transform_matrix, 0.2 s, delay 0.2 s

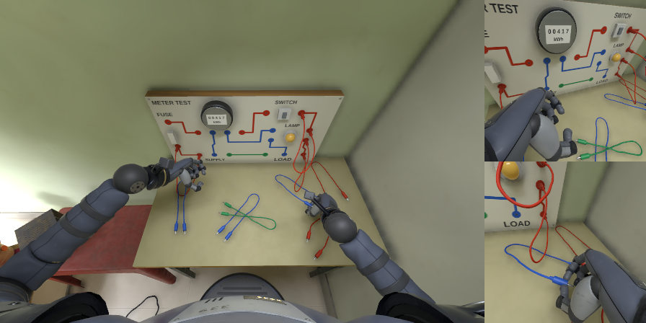R 413 -256 58, 25 28 -93, 74 -67 0, 1, tips 18 34 106, 19 57 108, 7 44 65, -10 41 58, -21 41 52. L 451 127 183, -7 -63 -77, -100 6 5, 16, tips 17 -25 106, 17 -69 108, 6 -43 74, -10 -40 66, -22 -39 60. Base. Head 0 52. Camera 126 0 695, 62 0 -78, 0 -100 0
right matrix: 0.624 0.739 0.254 0.413 0.685 -0.674 0.275 -0.256 0.375 0.002 -0.927 0.058; gripper: 0.001; thumb: 0.018 0.034 0.106; index: 0.019 0.057 0.108; middle: 0.007 0.044 0.065; ring: -0.010 0.041 0.058; little: -0.021 0.041 0.052
left matrix: -0.019 -0.997 -0.074 0.451 -0.775 0.062 -0.629 0.127 0.632 0.046 -0.774 0.183; gripper: 0.016; thumb: 0.017 -0.025 0.106; index: 0.017 -0.069 0.108; middle: 0.006 -0.043 0.074; ring: -0.010 -0.040 0.066; little: -0.022 -0.039 0.060
base: 0.000 0.000 0.000
head: 0.000 0.901

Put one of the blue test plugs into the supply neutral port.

right matrix: 0.481 0.854 0.196 0.384 0.791 -0.520 0.323 -0.180 0.378 0.000 -0.926 0.092; gripper: 0.000; thumb: 0.018 0.037 0.105; index: 0.020 0.052 0.106; ring: -0.010 0.042 0.058; little: -0.021 0.040 0.053
left matrix: 0.106 -0.940 -0.324 0.450 -0.810 0.108 -0.577 0.047 0.577 0.323 -0.750 0.167; thumb: 0.017 -0.024 0.107; index: 0.017 -0.069 0.107; middle: 0.006 -0.043 0.073; ring: -0.010 -0.041 0.066; little: -0.021 -0.039 0.060
head: -0.001 0.901
